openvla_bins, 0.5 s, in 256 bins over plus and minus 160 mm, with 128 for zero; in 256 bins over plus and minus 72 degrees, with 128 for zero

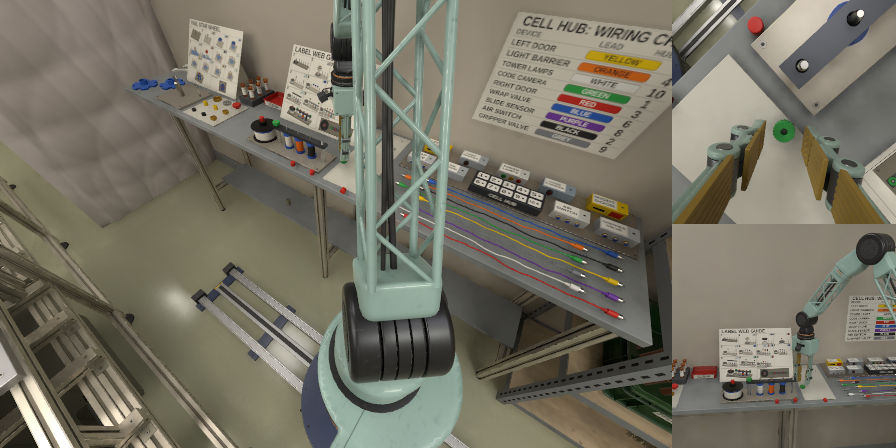R 30 -274 935, 0 63 78, -8 -77 63, 45. Base. Camera 612, 0 -63 -77

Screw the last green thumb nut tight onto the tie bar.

128 141 143 128 128 128 65 128 128 128
